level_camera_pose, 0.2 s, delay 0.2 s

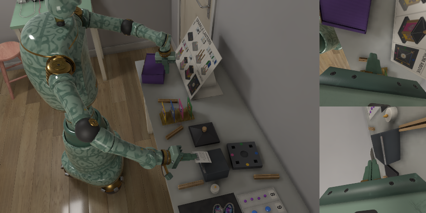R 106 1078 684, 93 31 19, -30 95 -7, 0. L 0 1057 1253, 7 100 -2, 99 -7 -11, 0. Base. Camera 1986, -3 73 68, 100 4 0
R527770421593531519470595493000 L500764563507600498599493489000 B500500500

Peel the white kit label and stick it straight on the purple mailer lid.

R516762439594531516469595495000
